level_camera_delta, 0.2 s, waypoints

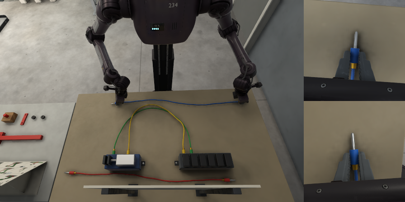R -286 905 523, -37 93 -5, -15 0 99, 14. L 514 905 505, 37 93 0, -1 0 -100, 14. Base. Camera 922, -5 86 50, 100 6 0

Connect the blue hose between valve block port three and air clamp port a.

R502482499500500500486 L495481496499500500486 B500500500
